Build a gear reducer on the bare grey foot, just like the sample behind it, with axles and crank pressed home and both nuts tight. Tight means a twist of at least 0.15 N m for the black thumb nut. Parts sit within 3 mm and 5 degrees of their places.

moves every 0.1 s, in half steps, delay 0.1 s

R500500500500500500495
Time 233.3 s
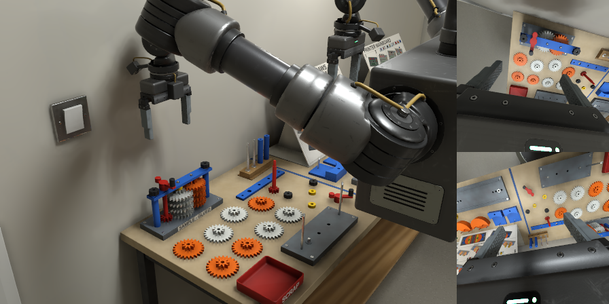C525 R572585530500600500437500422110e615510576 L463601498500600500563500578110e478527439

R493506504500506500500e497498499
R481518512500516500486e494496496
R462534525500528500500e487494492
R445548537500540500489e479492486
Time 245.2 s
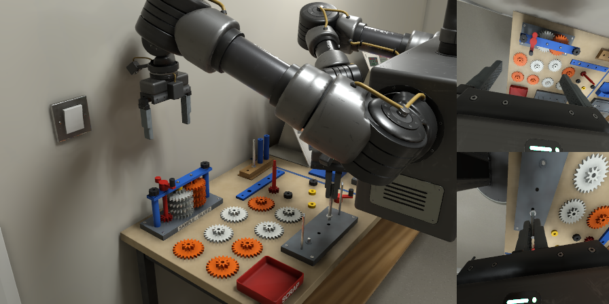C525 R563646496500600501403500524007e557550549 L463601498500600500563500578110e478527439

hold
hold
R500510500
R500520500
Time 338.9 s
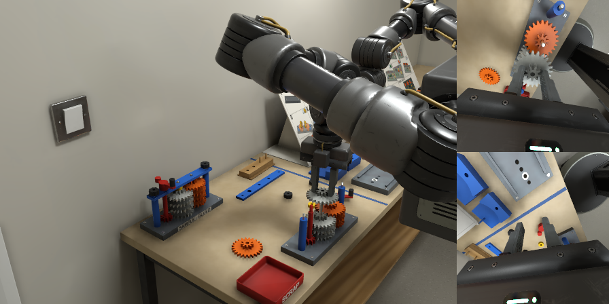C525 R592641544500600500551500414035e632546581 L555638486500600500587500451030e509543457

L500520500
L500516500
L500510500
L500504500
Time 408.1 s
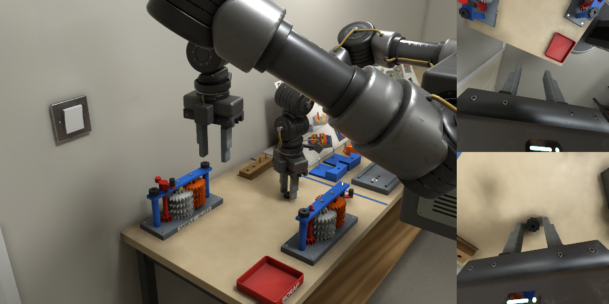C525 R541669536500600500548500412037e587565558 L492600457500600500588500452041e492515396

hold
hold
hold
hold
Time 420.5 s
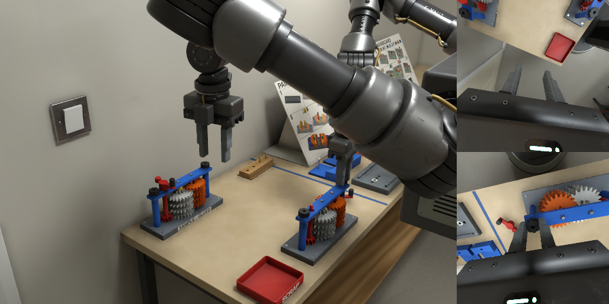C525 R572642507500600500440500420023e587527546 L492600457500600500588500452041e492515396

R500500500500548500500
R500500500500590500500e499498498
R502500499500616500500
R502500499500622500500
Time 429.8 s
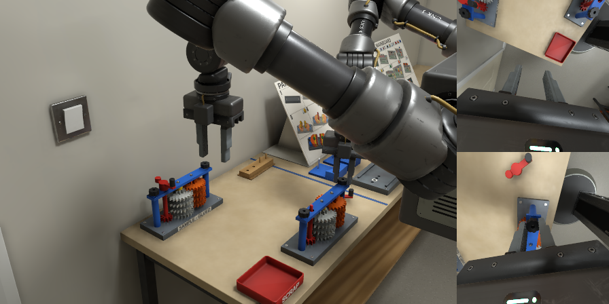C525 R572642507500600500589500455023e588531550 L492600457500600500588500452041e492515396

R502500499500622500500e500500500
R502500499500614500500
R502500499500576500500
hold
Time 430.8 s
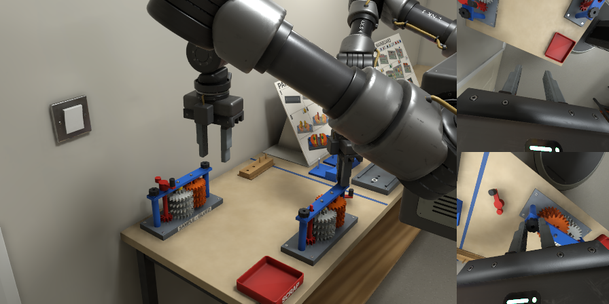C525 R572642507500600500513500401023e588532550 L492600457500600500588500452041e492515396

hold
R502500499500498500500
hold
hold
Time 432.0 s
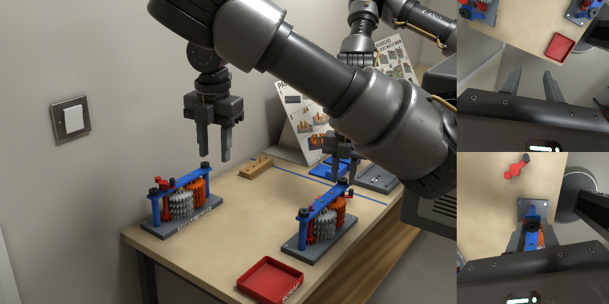C525 R572642507500600500596500472031e588531550 L492600457500600500588500452041e492515396

R500500500500380500500
R500500500500378500500
R500500500500378500500e500500500
R501500502500378500500
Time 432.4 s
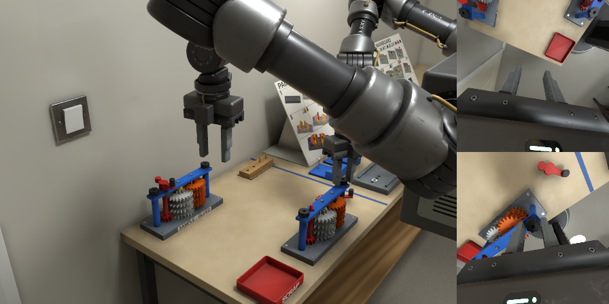C525 R572642507500600500585500553031e588531550 L492600457500600500588500452041e492515396

R501498502500378500500e501494497
R502498499498378501500
R500500500498376501500e501494497
R500500500500378500500
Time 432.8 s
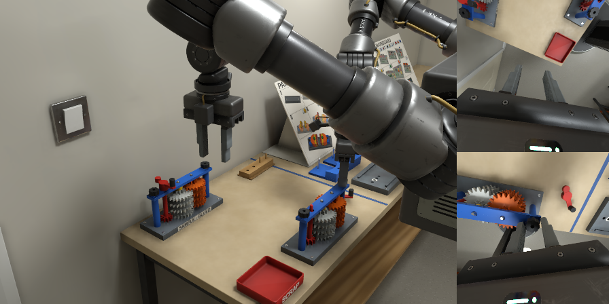C525 R572642507500600500517500599031e588531549 L492600457500600500588500452041e492515396

R500500500501380502500
R499500498500378500500
R500500500500378500500e499498498
R500500500500378500500
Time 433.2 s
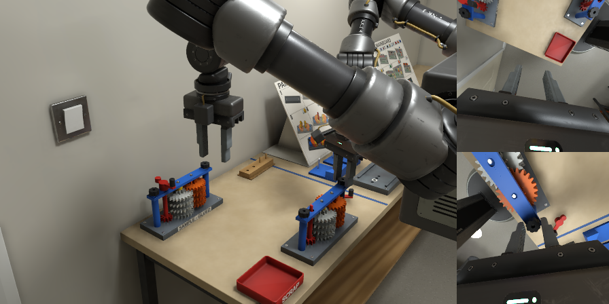C525 R572642507500600500438500578031e588531549 L492600457500600500588500452041e492515396

R500498500500376500500
R500498500500378500500e500498500
R500500500500378500500
R502500499500378500500e499496498
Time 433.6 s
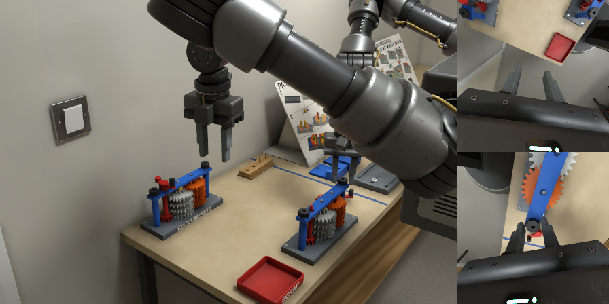C525 R572642507500600500400500504031e588530549 L492599457500600500588500452041e492515396

R500500500500380500500
R500500500500380500500e499498498
R500500500500404500470
R500500500500448500500
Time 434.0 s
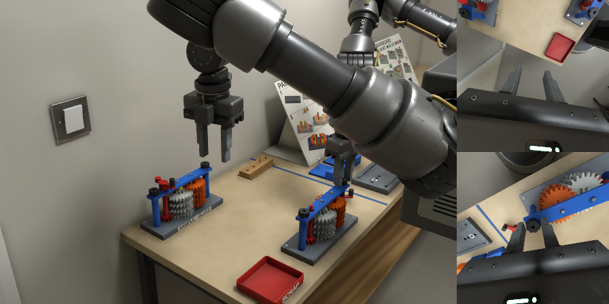C525 R572642507500600500429500429031e588530549 L492599457500600500588500452041e492515396

hold
hold
hold
hold
R500500500500526500500
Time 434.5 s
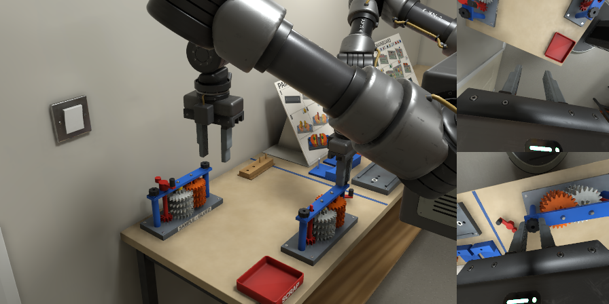C525 R572642507500600500440500420023e588530549 L492600457500600500588500452041e492515396

R500500500500570500500e499498498
R500500500500606500500
R500500500500620500500
R502500499500624500500e501502502
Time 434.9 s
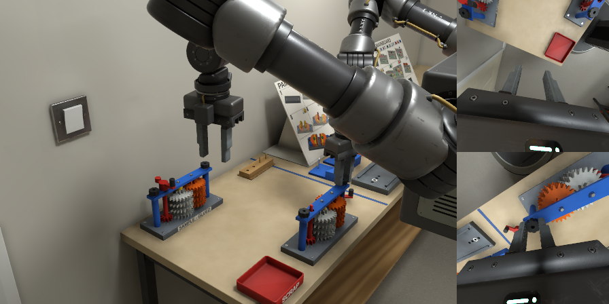C525 R572642507500600500413500450023e588530549 L492600457500600500588500452041e492515396

R502500499500622500500
R503500501500622500500e502496499
R503500501500622500500
R503500501500622500500
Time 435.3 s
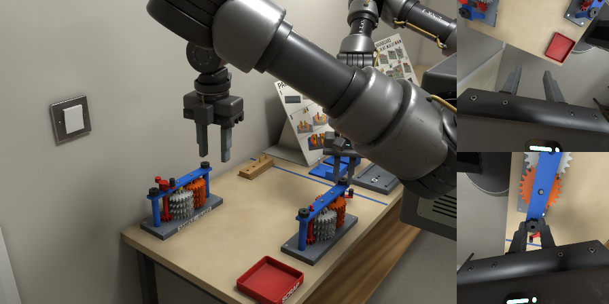C525 R572642507500600500405500532023e588531549 L492600457500600500588500452041e492515396

R502500499500624500500e501498502
R502500499500624500500
R502500499500622500500
R502500499500624500500e501502504
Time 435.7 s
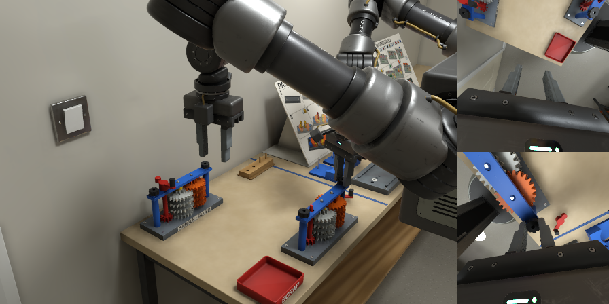C525 R572642507500600500461500592023e588531549 L492600457500600500588500452041e492515396

R502500499500620500500
R502500499500622500500e501498502
R502500499500620500500
R502500499500620500500
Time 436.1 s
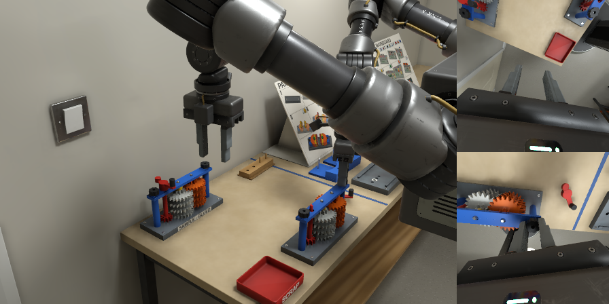C525 R572642507500600500544500590023e588531549 L492600457500600500588500452041e492515396

R502500499500622500500e501500502
R502500499500624500500
R502500499500622500500e500498500
R502500499500620500500
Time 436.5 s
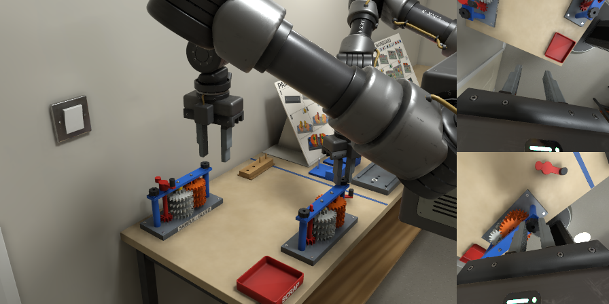C525 R572642507500600500596500527023e588531550 L492600457500600500588500452041e492515396

R502500499500622500500
R502500499500624500500e500500500
R502500499500622500500
R502500499500622500500
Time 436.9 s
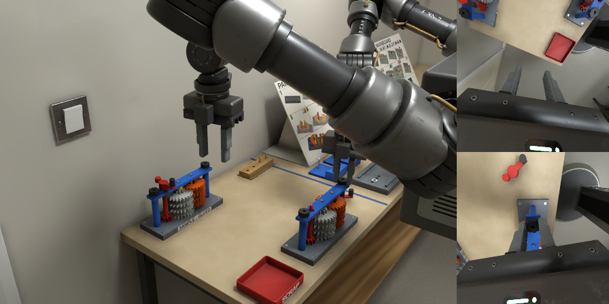C525 R572642507500600500584500446023e588532550 L492600457500600500588500452041e492515396

R502500499500622500500e499500498
R500500500500598500500
R500500500500554500500
hold
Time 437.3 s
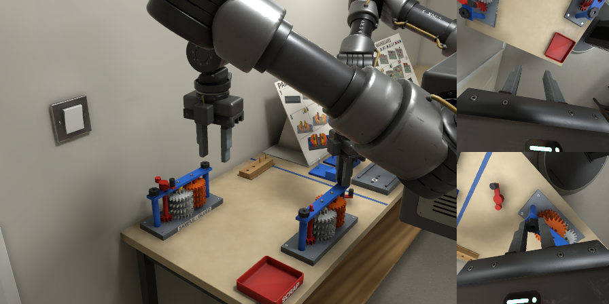C525 R572642507500600500521500402023e588532550 L492600457500600500588500452041e492515396

hold
hold
R500500500500498500514
R500500500500500500508
R500500500500500500500
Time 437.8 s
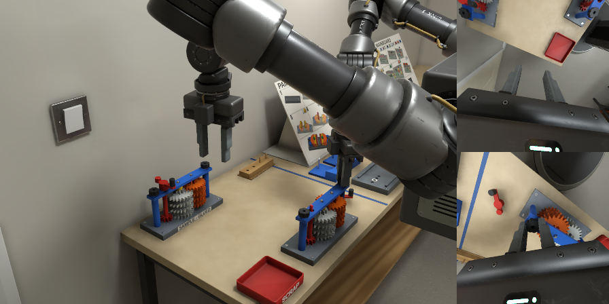C525 R572642507500600500514500401023e588532550 L492600457500600500588500452041e492515396

hold
hold
hold
hold
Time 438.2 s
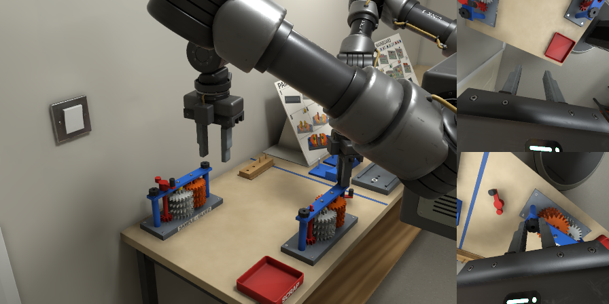C525 R572642507500600500514500401030e588532550 L492600457500600500588500452041e492515396

hold
R502500499500474500500
R502500499500428500500
R500500500500394500500e499498498
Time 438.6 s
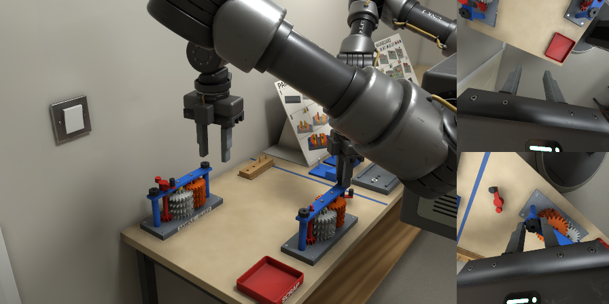C525 R572643507500600500525500403031e588532550 L492600457500600500588500452041e492515396

R500500500500380500500
R500498500500376500500
R500498500500376500500e499498498
R500500500500376500500
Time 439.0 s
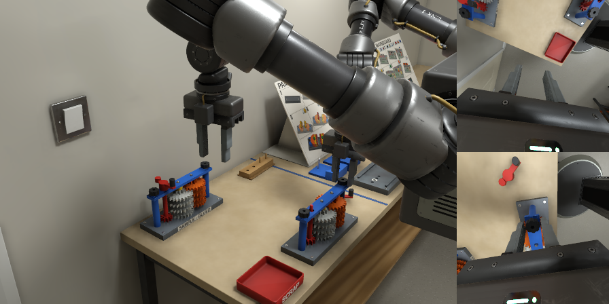C525 R572642507500600500588500453031e588532550 L492600457500600500588500452041e492515396

R500500500501376502500e499496496
R500500500500376500500
R500500500500376500500
R500500500500376500500e499498498
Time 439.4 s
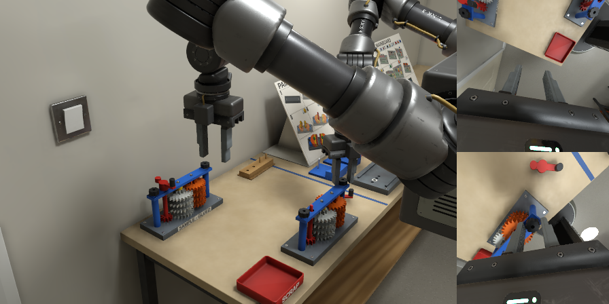C525 R572642507500600500593500536031e588531550 L492600457500600500588500452041e492515396

R500500500500376500500
R500500500500378500500
R502500499500376500500e500500500
R502500499500376500500
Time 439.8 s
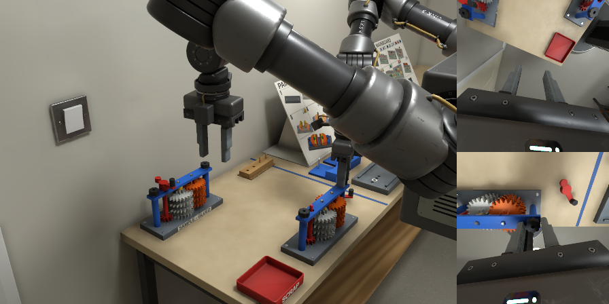C525 R572643507500600500533500594031e588531550 L492600457500600500588500452041e492515396

R500500500500378500500e499496498
R500500500498376501500
R500498500498376501500e504492499
R500498500500378500500
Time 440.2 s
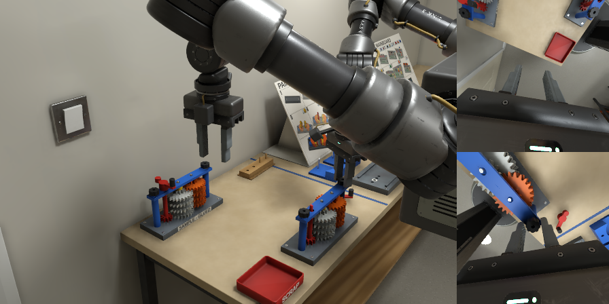C525 R572643507500600500451500587031e588531549 L492600457500600500588500452041e492515396

R500500500500376500500
R500500500500376500500
R500500500500378500500e499496498
R500500500500402500470
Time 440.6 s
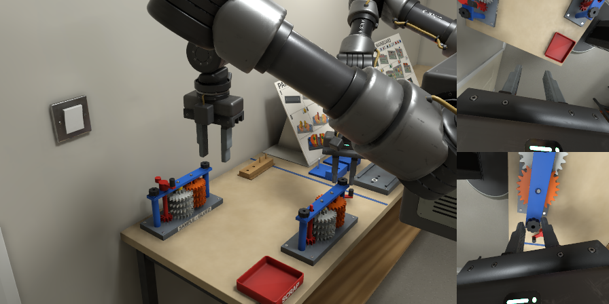C525 R572642507500600500402500520031e588531549 L492599457500600500588500452041e492515396

R500500500500448500500
hold
hold
R502500499500526500500
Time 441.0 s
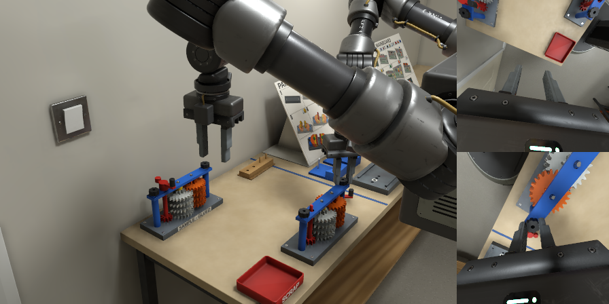C525 R572643507500600500401500486023e588531549 L492600457500600500588500452041e492515396

R502500499500570500500
R502500499500606500500e500498500
R502500499500620500500
R502500499500620500500
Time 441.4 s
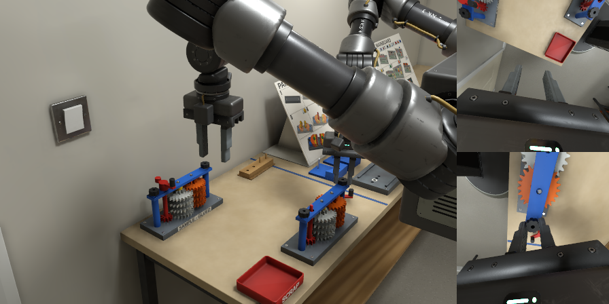C525 R572643507500600500407500536023e588531549 L492600457500600500588500452041e492515396

R502500499500622500500e501500502
R502500499500622500500
R502500499500622500500
R502500499500620500500e501500502
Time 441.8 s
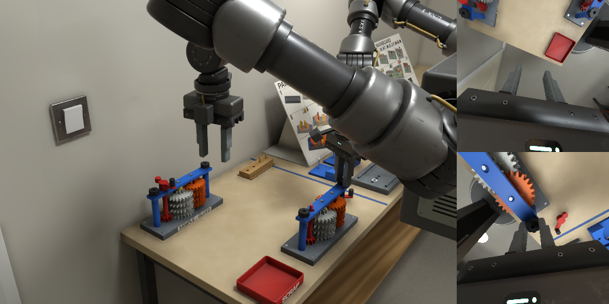C525 R572643507500600500465500594023e588531549 L492600457500600500588500452041e492515396

R502500499500620500500
R502500499500620500500
R502500499500622500500e501500502
R502500499500622500500
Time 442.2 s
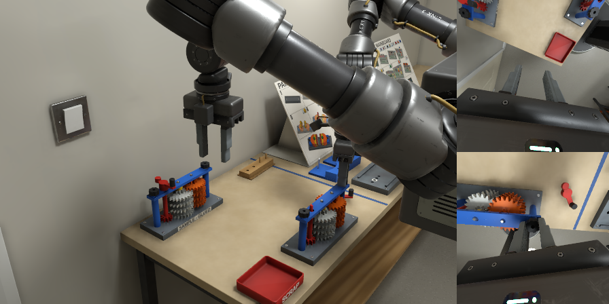C525 R572643507500600500546500589023e588531550 L492600457500600500588500452041e492515396

R502500499500622500500
R502500499500620500500e501502502
R502500499500622500500
R502500499500610500500e500500500
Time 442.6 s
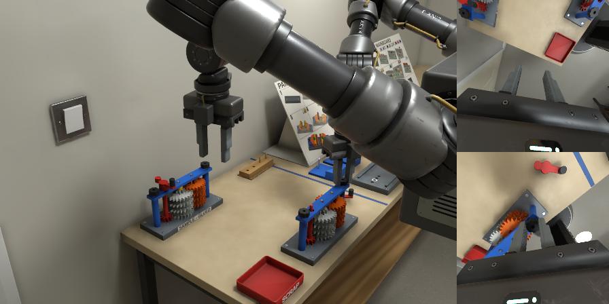C525 R572643507500600500597500525023e588532550 L492600457500600500588500452041e492515396

R502500499500594500500
R502500499500580500500
R502500499500576500500e500498500
R502500499500576500500
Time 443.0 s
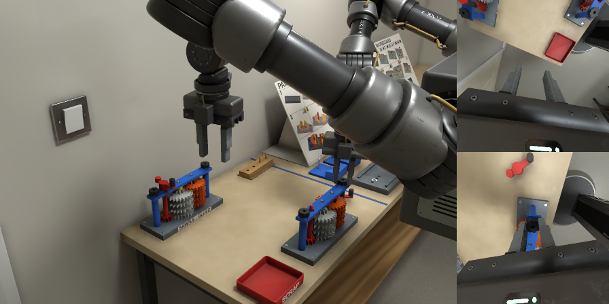C525 R572643507500600500593500462023e588532550 L492600457500600500588500452041e492515396

R502500499500578500500
R502500499500562500500
R502500499500534500500
hold
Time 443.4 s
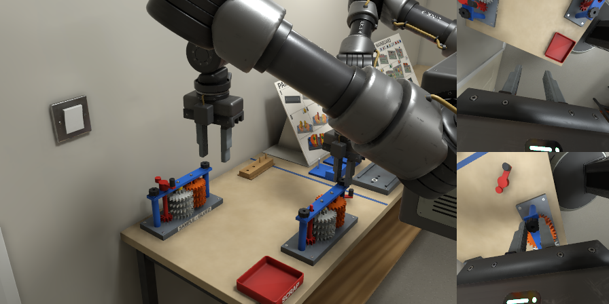C525 R572643507500600500567500425023e588532550 L492600457500600500588500452041e492515396

hold
R502500499500502500514
R502500499500502500508
hold
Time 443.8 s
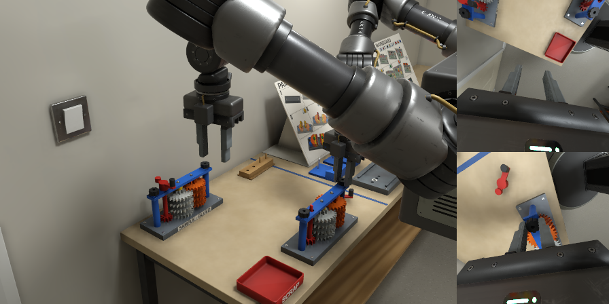C525 R572643507500600500565500424023e588532550 L492600457500600500588500452041e492515396

R500500500500500500500
R500496500
R500480500
R500462500500498500500e517462494
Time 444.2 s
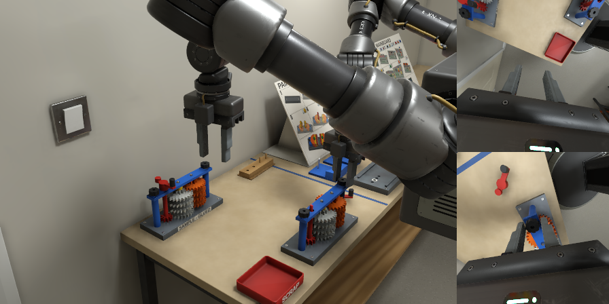C525 R572642507500600500565500424031e588532550 L492600457500600500588500452041e492515396

R501454502500490500500e522454495
R503458503500480500500
R505474509500466500500
R506490513500450500500
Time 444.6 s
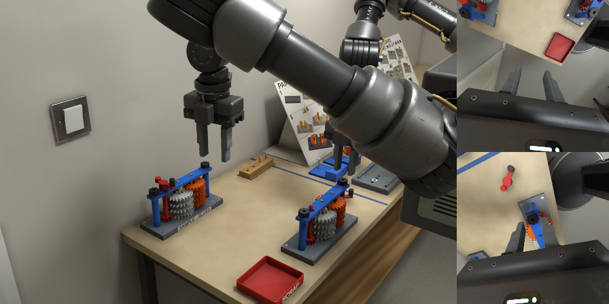C525 R572634507500600500572500430031e592525550 L492599457500600500588500452041e492515396

R507498515500438500500
R509500514500430500503e514498510
R509500514500428500500e514496510
R509498514500426500500
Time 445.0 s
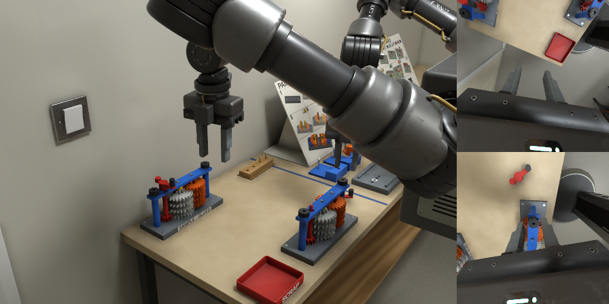C525 R574633510500600500594500467031e595524552 L492600457500600500588500452041e492515396

R509498516500426500497
R509500516500426500500
R509500516500426500500
R509500514500428500500e513498508
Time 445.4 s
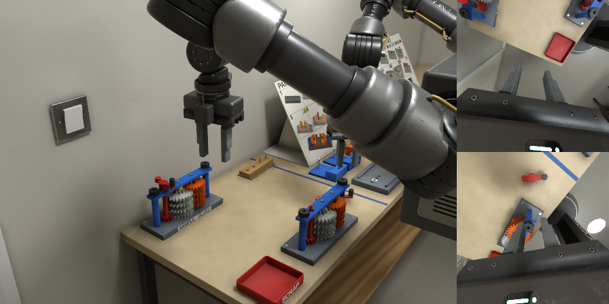C525 R575633513500600500598500517030e598524555 L492600457500600500588500452041e492515396

R509500514500426500500
R509500514500426500500
R511504513500426500500
R509506516500426500500
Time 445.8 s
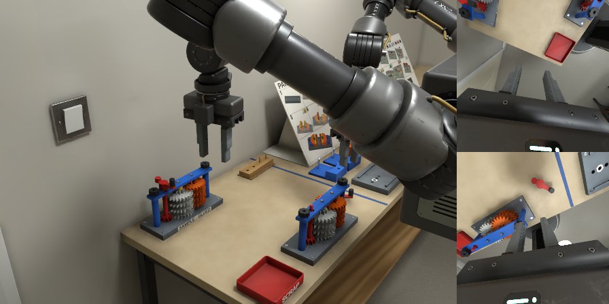C525 R577633516500600500578500563030e601524557 L492599457500600500588500452041e492515396

R509510516500426500500e508508512
R509512516501426502503e508510510
R509516516501428502500e509514514
R509518516500428500500e506522513
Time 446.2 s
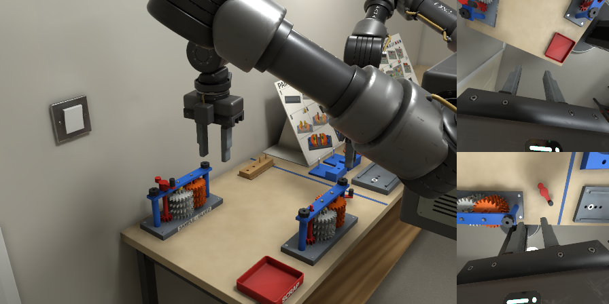C525 R579635519500600500536500593033e603526560 L492600457500600500588500452041e492515396

R509522516500428500496e504522513
R509524514500426500500
R509528514500426500500
R509528514500428500500
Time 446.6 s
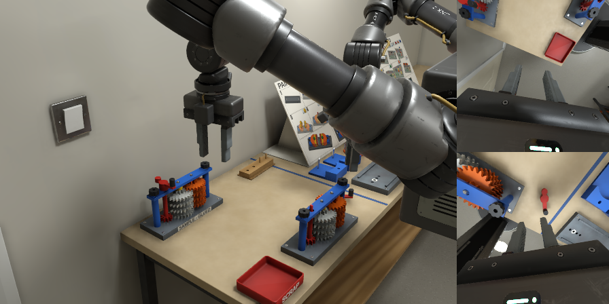C525 R581640522500600500486500599029e604530563 L492600457500600500588500452041e492515396

R509528516500428500500
R509530516500426500500
R509530516501428502503e514548525
R509530514500426500500e517558528
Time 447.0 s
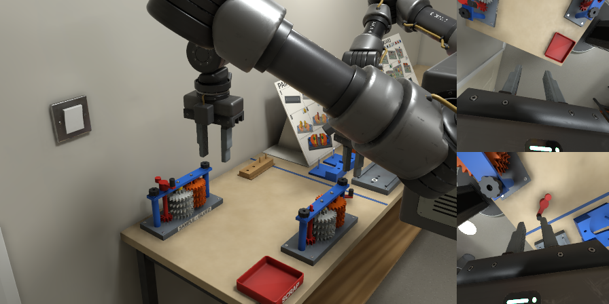C525 R582646525501600500440501580029e605537567 L492600457500600500588500452041e492515396

R509530514500428500496
R509530516500428500500
R509528514500428500500
R508526512500434500500
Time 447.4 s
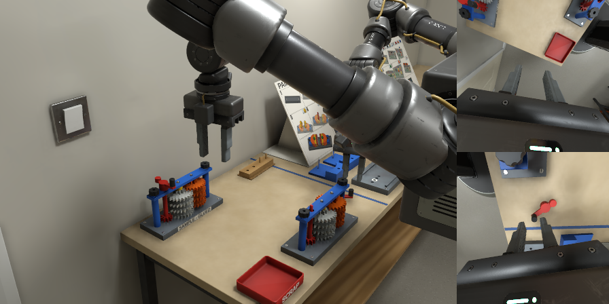C525 R584652529500600500409500541028e608547572 L492599457500600500588500452041e492515396

R506522511500446500500
R505516509501460502500
R504510505500478500500e512520511
R503504501500490500500e509520508
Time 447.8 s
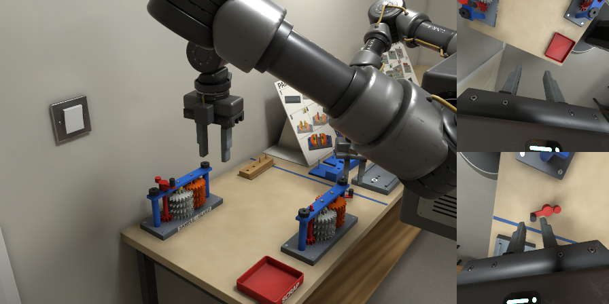C525 R585656531500600500400500507028e610551573 L492600457500600500588500452041e492515396

Re506514504
hold
hold
hold
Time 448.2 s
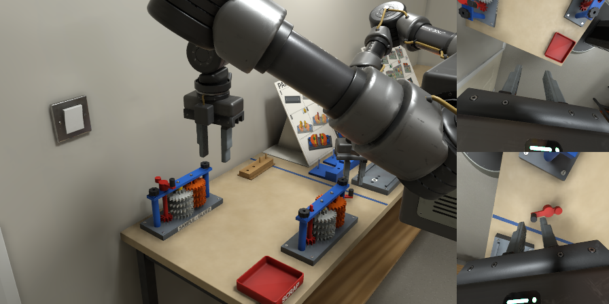C525 R585656531500600500400500505028e611554575 L492600457500600500588500452041e492515396

hold
R500516500
R498532501500498500500
R500542500
R500540500
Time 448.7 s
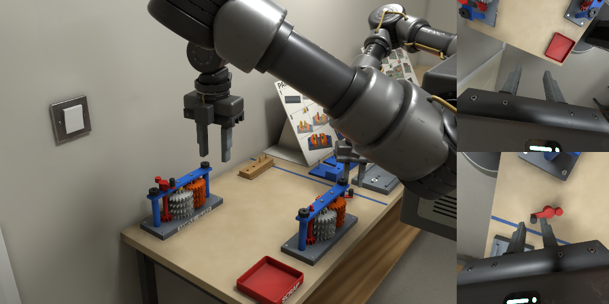C525 R585659531500600500400500505028e611557575 L492599457500600500588500452041e492515396

R500526500
R500512500
hold
hold
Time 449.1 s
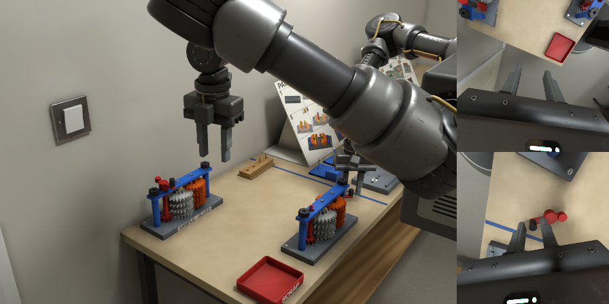C525 R585665531500600500400500504028e610562575 L492600457500600500588500452041e492515396

R500500500500500500472
hold
hold
hold
